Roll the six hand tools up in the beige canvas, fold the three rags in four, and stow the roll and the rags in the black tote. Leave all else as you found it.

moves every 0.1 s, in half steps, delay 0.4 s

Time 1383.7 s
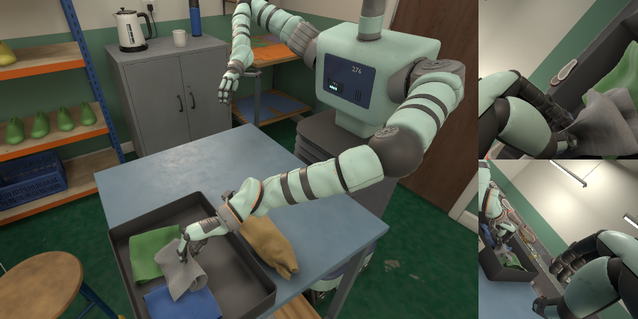C537 R485591449480581445473441424030t513518604i517561605m503561605e505537557 L466630333456585472572552545001t510476604i518463604m504460606e568570348

L508500503503500495500
L508500505505500492500e492486505
L508500505505500492500e492484505
L508502505505500492500e495490504
L510502504505500492500e495490504
L510502504506500490500
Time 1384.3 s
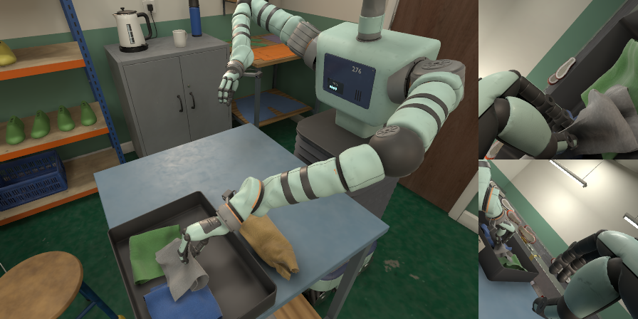C537 R485591449480581445473441424030t513518604i517561605m503561605e505537557 L467631334459587473574549546001t510476604i518463604m504460606e567568348

L510502504506500490500
L510500504505500492500
L508502505505500492500
L508504505506500490500
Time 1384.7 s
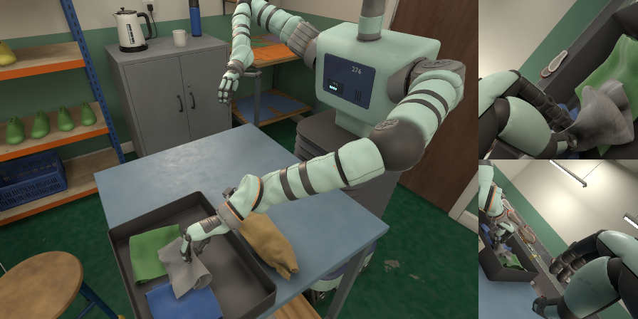C537 R485591449480581445473441424030t513518604i517561605m503561605e505537557 L468631335463590476576544548001t510476604i518463604m504460606e567565348

L510502504506500490500
L510502504505500492500
L510502504505500492500
L507502504505500492500
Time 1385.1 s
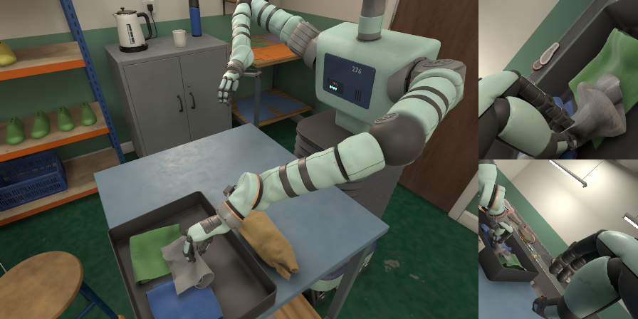C537 R485591449480581445473441424030t513518604i517561605m503561605e505537557 L470633336470593480579536549001t510476604i518463604m504460606e566563349

L505502503504500493500
L505502503504500493500
L506504501506500494500
L506504501506500494500
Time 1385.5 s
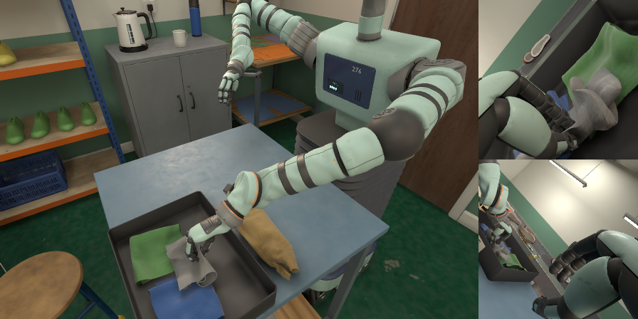C537 R485591449480581445473441424030t513518604i517561605m503561605e505537557 L471634337476596484581528551001t510476604i518463604m504460606e565561350

L506504501504500493500
L506504501504500493500
L504504500504500493500
L504504500504500493500
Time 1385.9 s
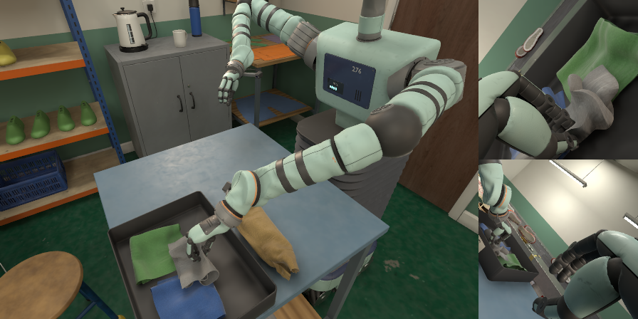C537 R485591449480581445473441424030t513518604i517561605m503561605e505537557 L472635337481597488583522552001t510476604i518463604m504461606e564560351

L506506501504500493500e488498511
L508508503504500493500
L508508503505500492500
L506510501505500492500
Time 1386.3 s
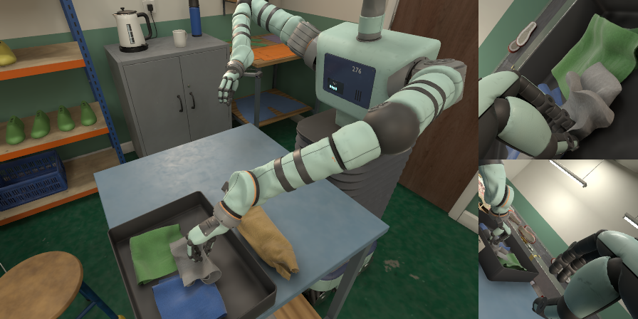C537 R485591449480581445473441424030t513518604i517561605m503561605e505537557 L473635338486599491584517552002t510477604i518464603m504461606e563559352

L506510501504500493500
L506512501504500493500
L506512501504500493500
L507512500
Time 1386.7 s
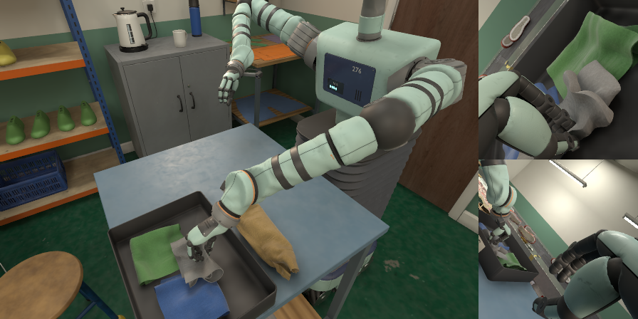C537 R485591450480581444473441424030t513518604i517561605m503561605e505537557 L473636338491599494584511552002t510477605i518464603m504461605e562558353

hold
hold
L506512501
L506510501502500497500
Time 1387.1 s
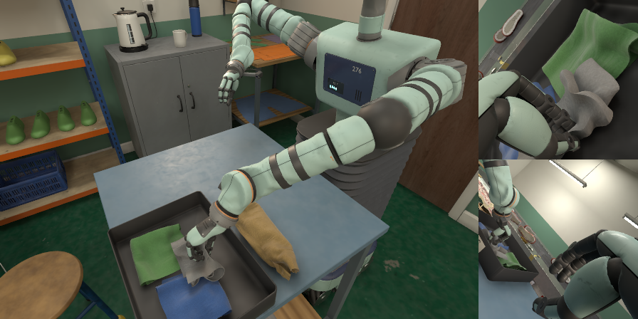C537 R485591450480581444473441424030t513518604i517561605m503561605e505536557 L473636338495600496585506553002t510477605i518464603m504461605e561558354

L508504503
L509498501503500495500
L509494501506500494500
L508490503505500496500
L508486503503500495500
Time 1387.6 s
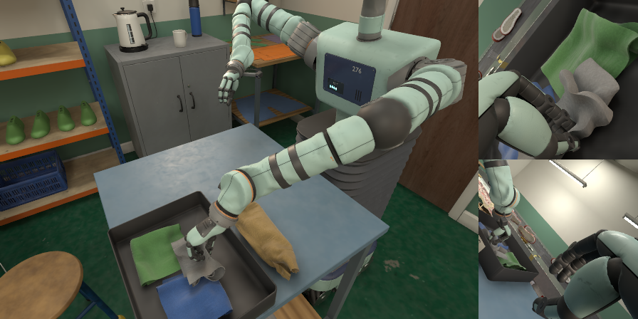C537 R485591450480581444473441424030t513518604i517561605m503561605e505536557 L474636338496600497585505553002t510477605i518464603m504461605e561558354

L508486503503500495500
L508488503503500495500
L508488503504500493500
L505488503504498493500
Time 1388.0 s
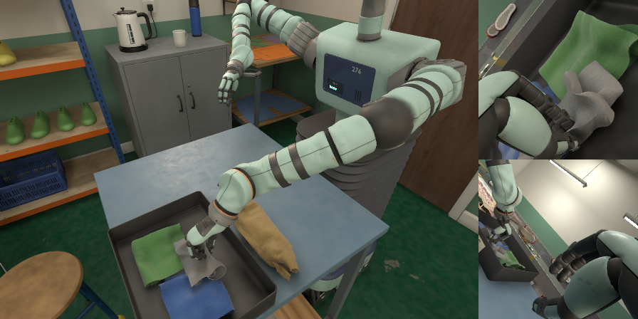C537 R485592449480581445473441424030t513518604i517561605m503561605e505537557 L475635339500600500585501553001t510477605i518464603m504461605e562557353

L506490501504500493500
L506490501504500493500
L506490501503500495500
L506490501503500495500
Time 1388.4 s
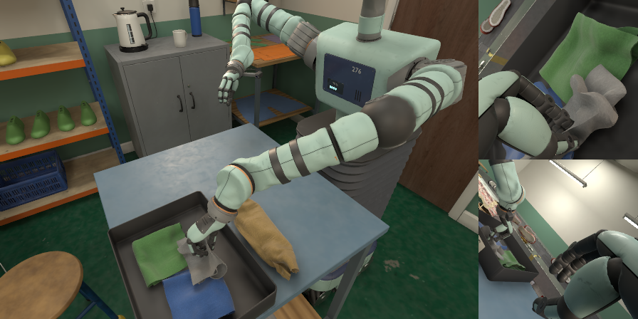C537 R485591449480581445473441424030t513518604i517561605m503561605e505537557 L476632339504600502585495553001t510477605i518464603m504462605e562556353

L506490501503500495500
hold
hold
hold
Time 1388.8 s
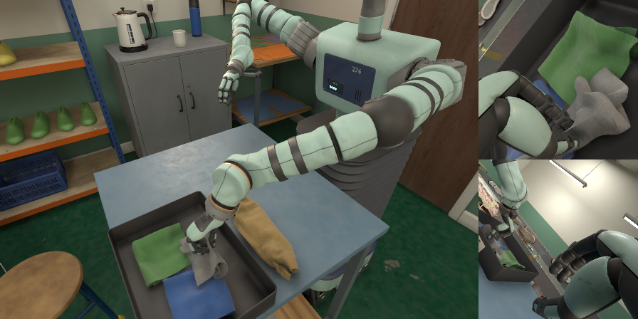C537 R485591449480581445473441424030t513518604i517561605m503561605e505537557 L476630340510599505584489552001t510477605i518464603m504462605e561556353

L499500497499500502500
L495502492498500503500
L492502490498500503500
L491500492498500503500
L491498492497500505500
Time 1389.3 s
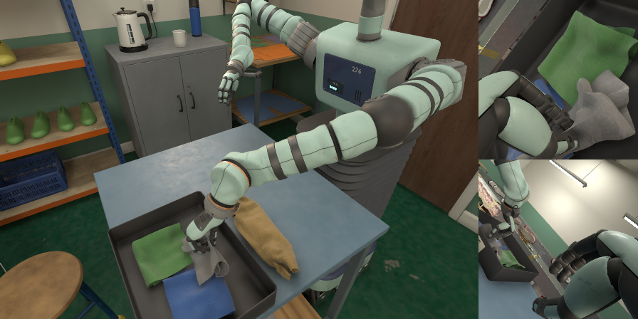C537 R485591449480581445473441424030t513518604i517561605m503561605e505537557 L477630340511599506584487552001t510477605i518464603m504462605e561557354

L492496490497500505500
L492496490497500505500
L490498489497500505500
L489498491497500505500
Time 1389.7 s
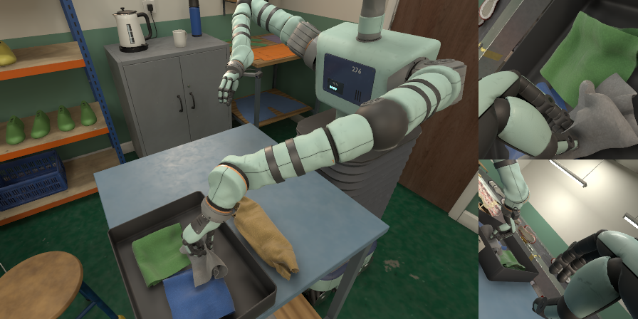C537 R485591449480581445473441424030t513518604i517561605m503561605e505537557 L474631338509599505584490552001t510477605i518464603m504462605e560559355

L491496492
L492496490498500503500
L493498493499500506500
L498496496
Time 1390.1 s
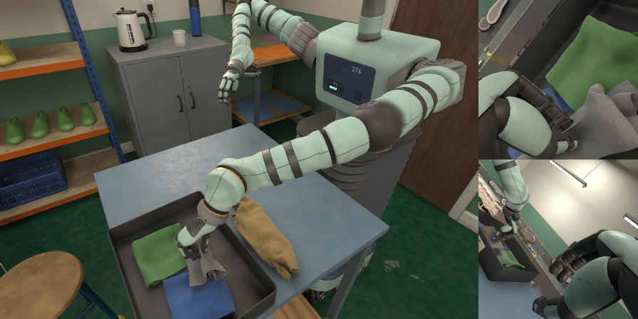C537 R485591449480581445473441424030t513518604i517561605m503561605e505537557 L471631336506600503585494553001t510477605i518464603m504462605e559561356

hold
L504496500
hold
hold
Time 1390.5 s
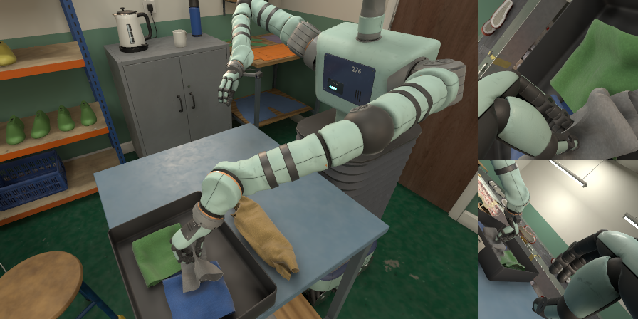C537 R485592449480581445473441424030t513518604i517561605m503561605e505537557 L468631334503600501585497553001t510477605i518464603m504462605e557564358

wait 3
L504492500498500503500
L505486503496500507500
L505482503494498510500
L507482504493498512500e506470494
L508480503493500512500e505468496
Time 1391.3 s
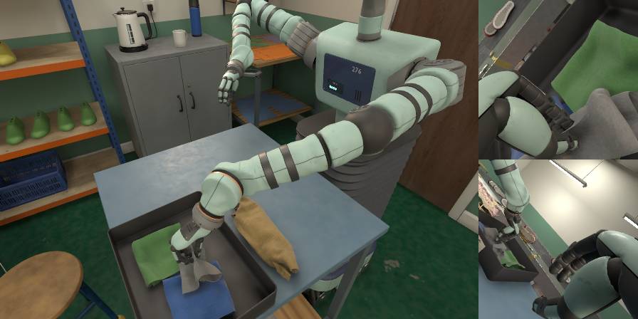C537 R485592449480581445473441424030t513518604i517561605m503561605e505537557 L468631334502600501585498553001t510477605i518464603m504462605e557564358

L507480504493500512500
L507482504493500512500
L507482504493500512500
L508482503493500512500
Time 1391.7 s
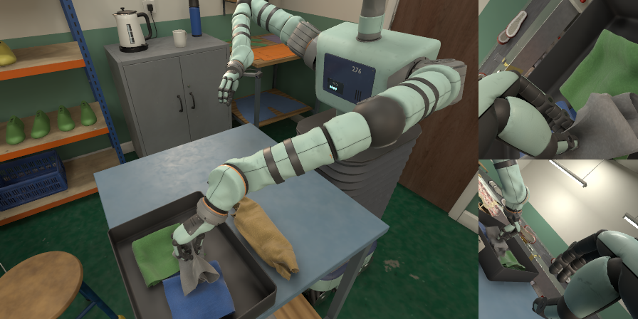C537 R485591449480581444473441424030t513518604i517561605m503561605e505536557 L468627334493600495584509553001t510477605i518464603m504461605e560556355

L506484501493500512500
L504486500493500512500
L503488499492500514500e506500494
L500490500492500514500
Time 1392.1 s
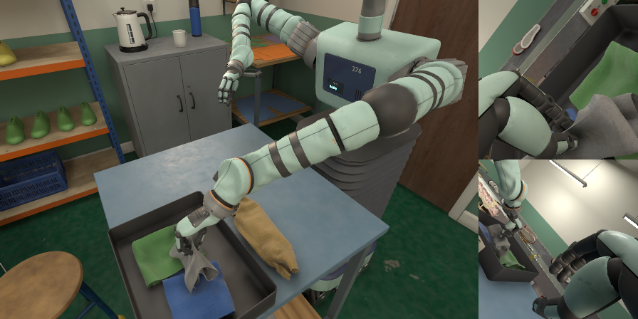C537 R485592449480581445473441424030t513518604i517561605m503561605e505536557 L469624334485598490583518552001t510476605i518464603m504461605e561551354

L500490500492500514500
L501490498492500514500
L499490497492500514500
L498490499494500513500
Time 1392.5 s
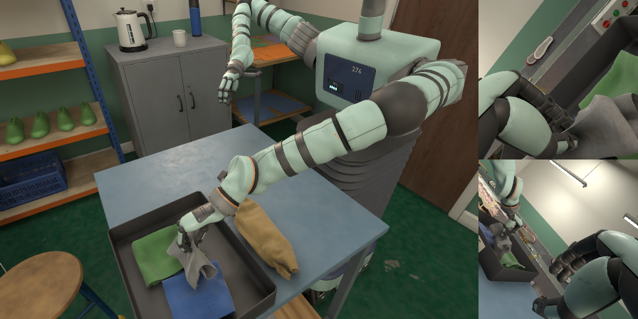C537 R485592449480581445473441424030t513518604i517561605m503561605e505537557 L469621334475596484581529551001t510476604i518464603m504461606e564550352

L499490497493500515500
L501492498492500514500
L500492500492500514500
L498492499492500514500
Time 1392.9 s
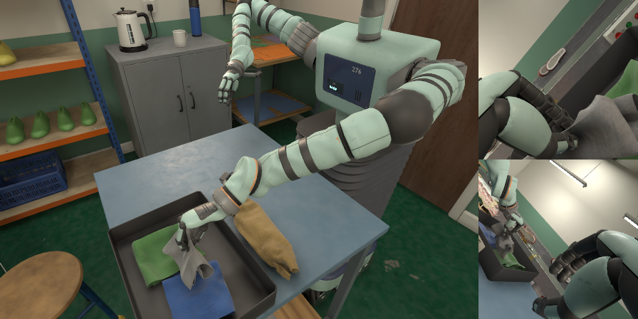C537 R485591449480581445473441424030t513518604i517561605m503561605e505537557 L467620334466591478578540549001t510476604i518464603m504461606e566552350

L499490497492500514500
L499490497492500514500
L501492498493500512500e500516500
L500494500495500508500e498508503
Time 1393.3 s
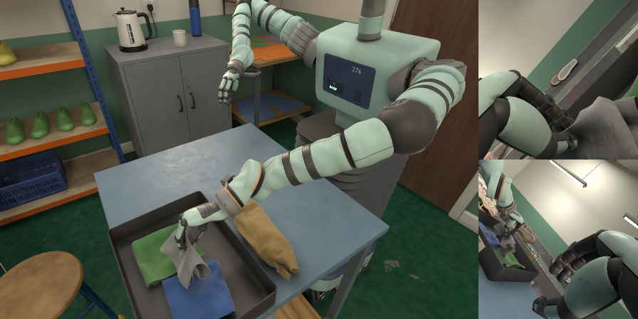C537 R485591449480581445473441424030t513518604i517561605m503561605e505537557 L466618333457586473573551546001t510476604i518464603m504461606e567556348

L502496501
hold
hold
hold
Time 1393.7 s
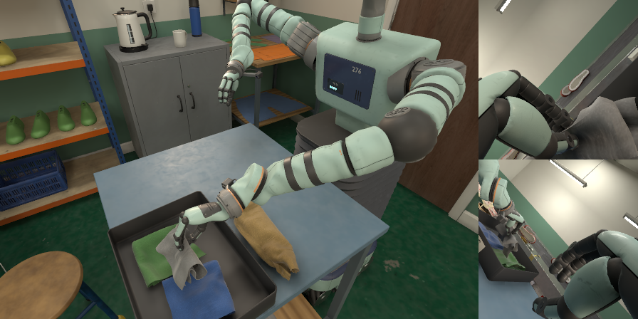C537 R485591449480581445473441424030t513518604i517561605m503561605e505537557 L466617333450580468568560543001t510476604i518464603m504461606e569559347

L501494498499500506500
L501492498494500513500
L501494498493500512500
L502496501494502510500
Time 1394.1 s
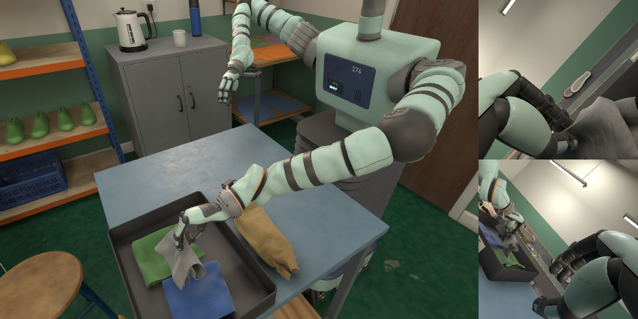C537 R485592449480581445473441424030t513518604i517561605m503561605e505537557 L466617333449580467568560542001t510476604i518463603m504461606e568560347

L505504503
L510512504
L511518505
L511520505
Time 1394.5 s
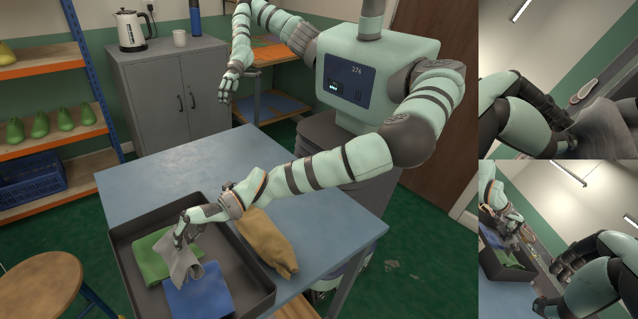C537 R485591449480581445473441424030t513518604i517561605m503561605e505537557 L465616332444575464563567540001t510476604i518463603m504461606e569562347

L510520506501498498500
L510518506502500497500e494504506
L511514505503500495500
L510508504504500493500
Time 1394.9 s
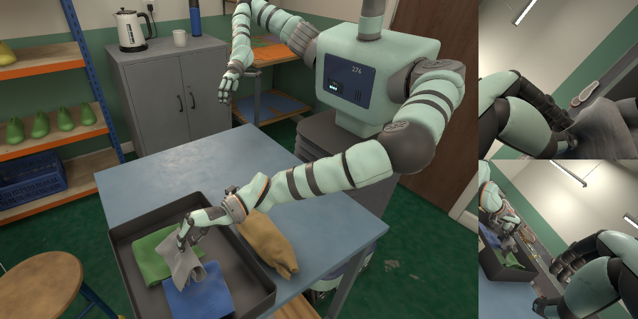C537 R485591449480581445473441424030t513518604i517561605m503561605e505537557 L467620333442573464562568539001t510476604i518463603m504461606e570566346

L510506504504500493500
L510502504504500493500
L508502503505500492500
L507500504505500492500
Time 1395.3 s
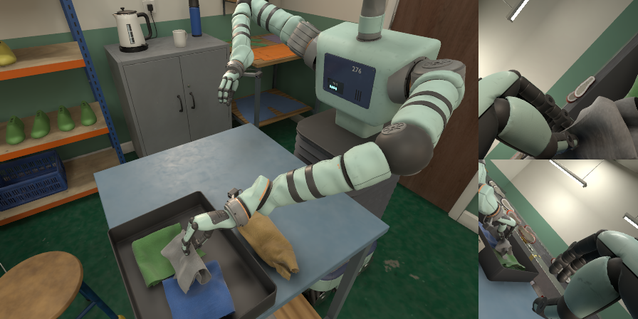C537 R485591449480581445473441424030t513518604i517561605m503561605e505536557 L468624334445576465564565540001t510476604i518463603m504461606e570566346

L507500504505500492500
L510502504505500492500
L510502504505500492500
L508500503505500492500
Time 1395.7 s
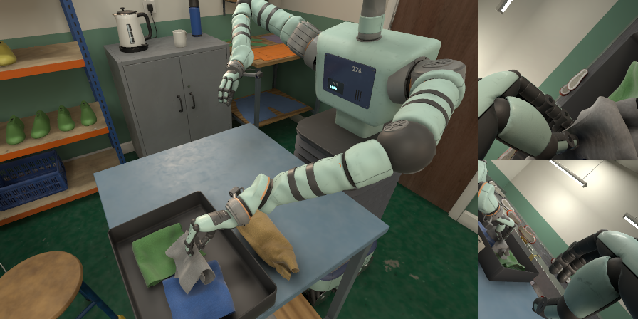C537 R485591449480581445473441424030t513518604i517561605m503561605e505536557 L470625335450580468568560543001t510476604i518464603m504461606e570565346

L508500503504500493500
L508502503504500493500
L507502504505500492500
L507502504505500492500
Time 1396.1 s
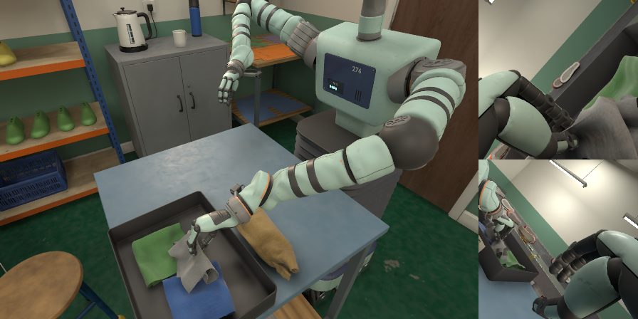C537 R485591449480581445473441424030t513518604i517561605m503561605e505536557 L471627336455585472572553545001t510476604i518464603m504461606e570563346

L508500503504500493500
L508500503504500493500
hold
hold
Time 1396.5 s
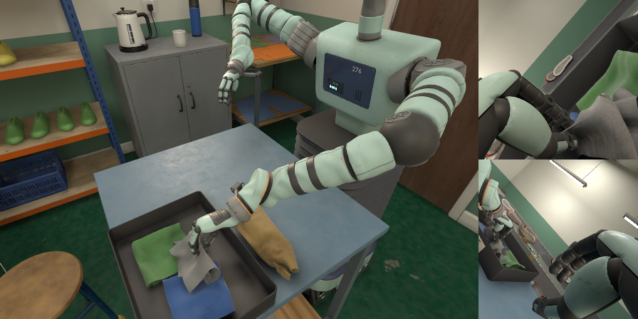C537 R485591449480581445473441424030t513518604i517561605m503561605e505536557 L472628337461589475575546547001t510476604i518464603m504461606e569560346

hold
L502496501502500497500
L502496501504500493500
L503496499505500492500
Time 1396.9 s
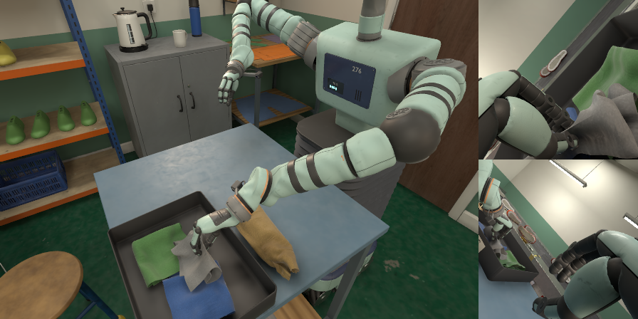C537 R485591449480581445473441424030t513518604i517561605m503561605e505536557 L473629337464590477577543548001t510476604i518464603m504461606e569559346

L503498499506500490500e485482512
L503498499507500488500
L502496501507500488500
L502494501507500488500
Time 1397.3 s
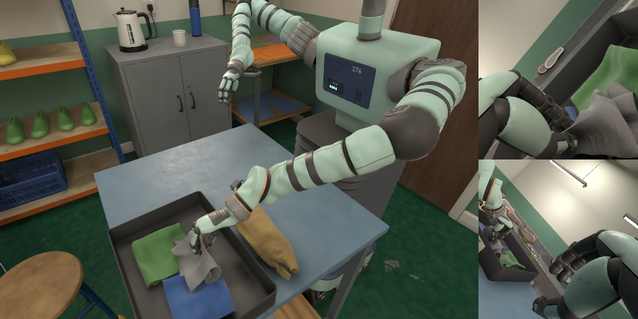C537 R485591449480581445473441424030t513518604i517561605m503561605e505536557 L473629337467592479578540549001t510476604i518464603m504461606e569558347

L503496499507500488500
L503496499507500488500
L503496499507500488500
L502496501507500488500
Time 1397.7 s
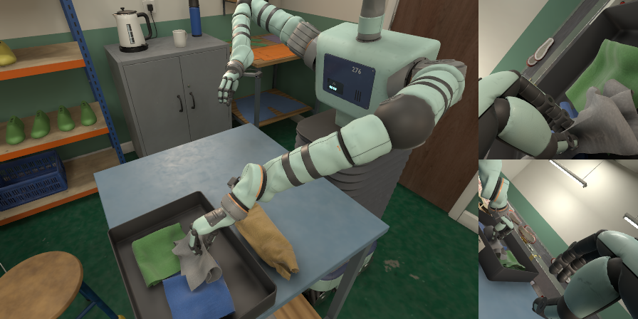C537 R485591449480581445473441424030t513518604i517561605m503561605e505537557 L473629338475595484581530550001t510476604i518464603m504461606e566554349

L503496499507500488500
L503496499506500490500
L502496501506498490500
L503496499507498488500
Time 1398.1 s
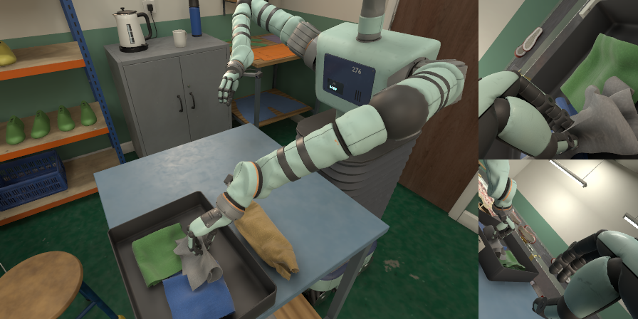C537 R485591449480581445473441424030t513518604i517561605m503561605e505537557 L473629337484598489583520552001t510476604i518464603m504461606e564551352

L504498500507500488500
L504498500507500488500
L503498499507500488500
L502496501507500488500
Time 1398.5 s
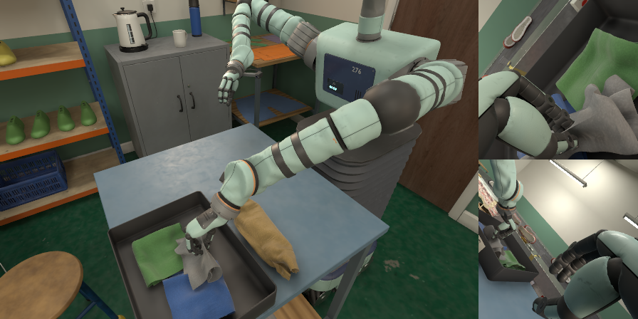C537 R485592449480581445473441424030t513518604i517561605m503561605e505537557 L473629338492600494584510553001t510476604i518464603m504461606e562550354

L502496501506500490500
L503498499506500490500
L504498500507500488500
L504498500506500490500
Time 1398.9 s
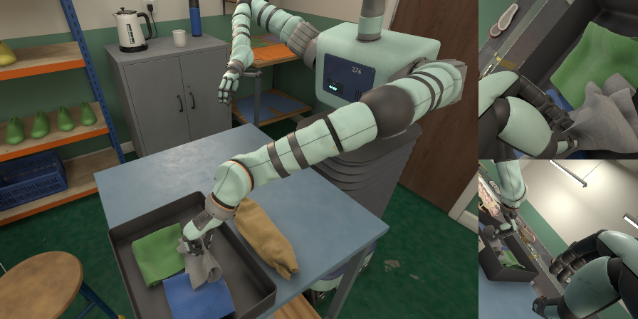C537 R485591449480581445473441424030t513518604i517561605m503561605e505537557 L474629338501600500585499553001t510476604i518464603m504461606e561552355

L503500499505500492500
L502506501504500493500
L503508499502500497500
L500508500502500497500
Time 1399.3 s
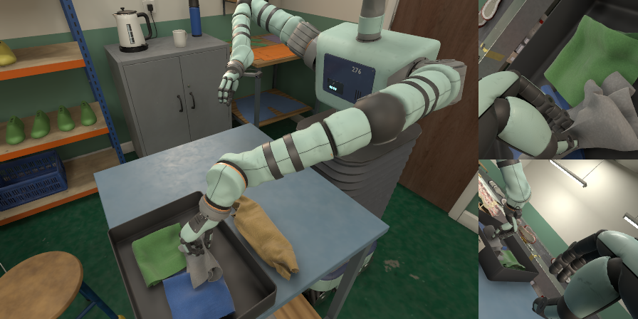C537 R485592449480581445473441424030t513518604i517561605m503561605e505537557 L474629338510599506584489553001t510476604i518464603m504461606e559556356

L501508498502500497500
L503506499
hold
hold
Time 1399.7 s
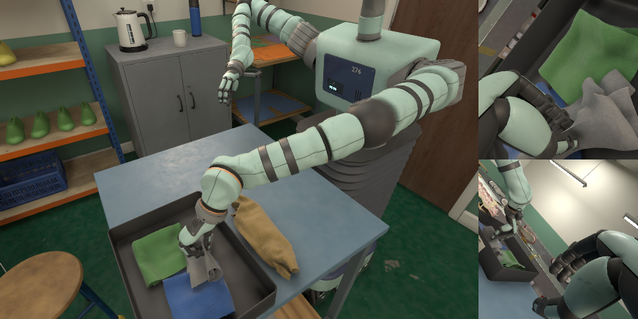C537 R485592449480581445473441424030t513518604i517561605m503561605e505537557 L474631338514599508583483552001t510476604i518464603m504461605e557560358

hold
hold
L506498501499500502500t505474490
L508500503500500504500t504483494i499503498m499500498
L510500504499500506500t503500499i501482503m499483501
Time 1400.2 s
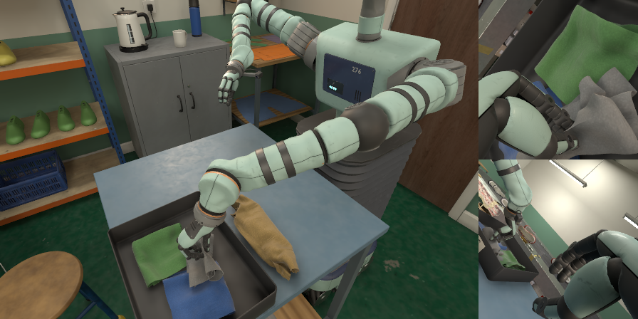C537 R485591449480581445473441424030t513518604i517561605m503561605e505537557 L473632338516598509583482552001t510476604i518464603m504461605e556563360

L510502504497500505500t502512500i501472502m499473501
L510502504498500503500t502517501i500471501m500477500
L510500504498500503500i499482499m500484499
L510498504497500505500t500506500m500493499
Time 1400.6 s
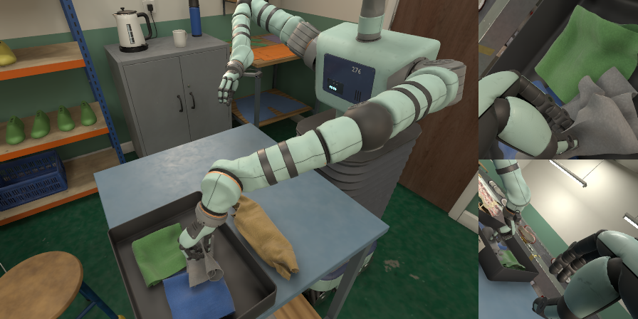C537 R485592449480581445473441424030t513518604i517561605m503561605e505537557 L474633338514599508584484552002t511475604i518462604m504459605e557562359

L510498504497500505500i500498500
L507496504497500505500
L507496504
L510498504498500503500
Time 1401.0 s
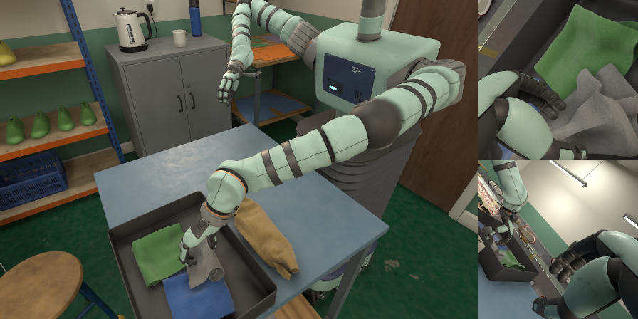C537 R485592449480581445473441424030t513518604i517561605m503561605e505537557 L475634338511599506584488553044t513490605i518432605m503433605e559559356

L510498504499500506500
L510496504497500505500
L508496503498500503500
L508496503498500503500
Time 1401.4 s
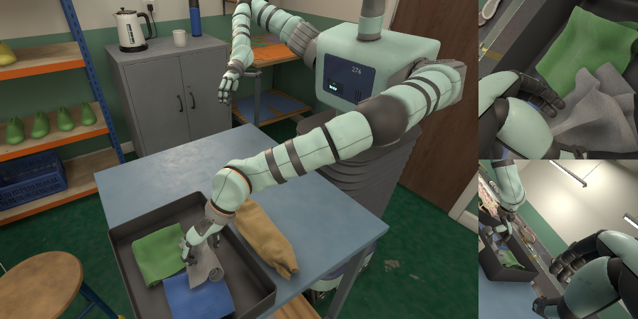C537 R485591449480581445473441424030t513518604i517561605m503561605e505537557 L476634339508600504584492553047t513490604i518431606m503431605e560557355

L508496503498500503500
hold
L503498502499500502500
L503498502
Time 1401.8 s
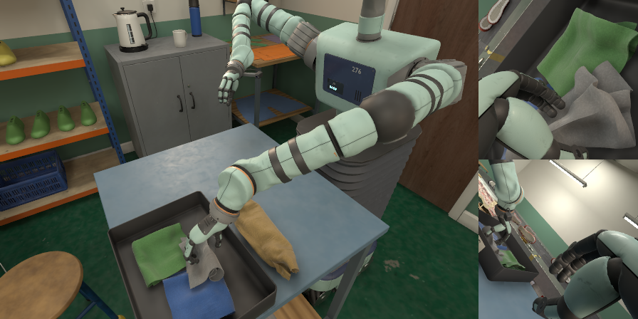C537 R485591449480581445473441424030t513518604i517561605m503561605e505537557 L477634340504600502585496553047t513490604i518431606m503431605e561554354

hold
hold
L503490499
L503484499
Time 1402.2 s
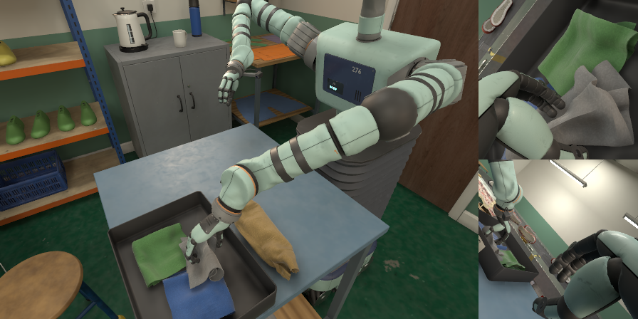C537 R485592449480581445473441424030t513518604i517561605m503561605e505537557 L477634340502600501585498553047t513490604i518431606m503431605e562553354

L503478499
L503474499
L503472499e500484504
L502472501e500486504
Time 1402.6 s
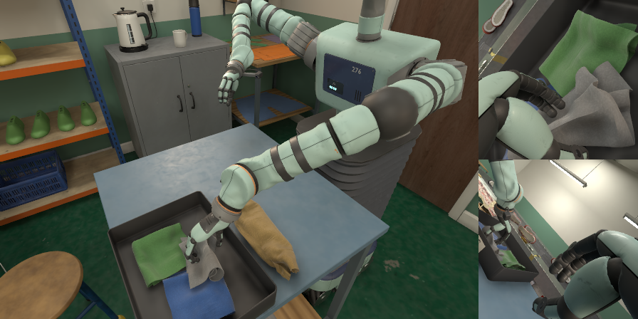C537 R485592449480581445473441424030t513518604i517561605m503561605e505537557 L477633340502600501585498553047t513490604i518431606m503431605e562553354

L502476501
L503482499
hold
hold
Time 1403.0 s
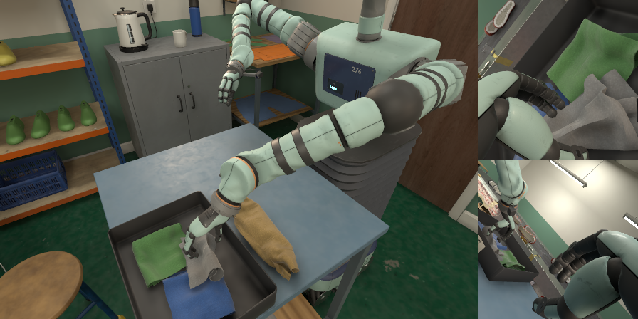C537 R485591449480581445473441424030t513518604i517561605m503561605e505537557 L477628340502600501585498553047t513490604i518431606m503431605e562549354

hold
L501494498t500494500i500506500m500505500
L501492498t500488500i500511500m500511500
L500492500t500488500i500512500m500512500
L498492499t500489500i500511500m500512500
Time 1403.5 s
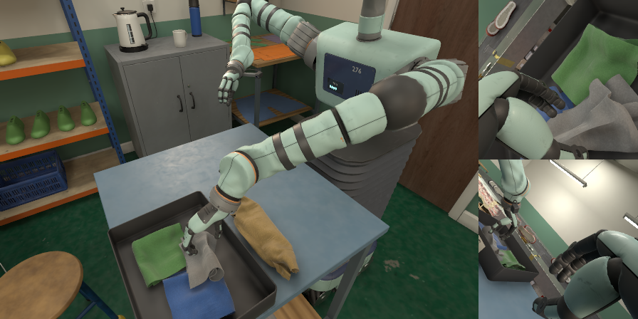C537 R485592449480581445473441424030t513518604i517561605m503561605e505536557 L477625340502600501585497553047t513490604i518431606m503431605e563548353

Lt500497500i500506500m500505500
Lt500497500i500504500m500504500
Lt500501500m500501500
Lt500494498i500506498m500503499
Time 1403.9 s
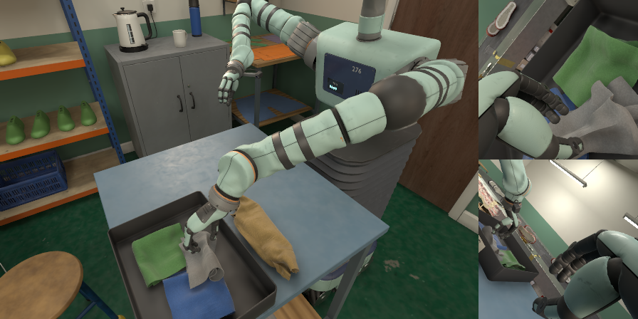C537 R485591449480581445473441424030t513518604i517561605m503561605e505536557 L476624339502600501585497553025t513480605i518442606m503442605e563548354

Lt500498500i500501500m500501500
Lt500495499i500503499m500502499
Lt501489497i499506498m500503499
Lt500500501i500498500m500499500
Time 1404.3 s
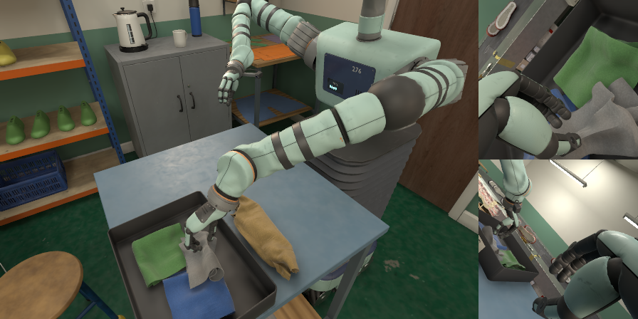C537 R485592449480581445473441424030t513518604i517561605m503561605e505536557 L476624339502600501585497553016t513476605i518448606m503447605e563548354

hold
Lm500498501
Lt500505501i500496501m500497501
L504498500499496502500t500509500i500491501m500492501
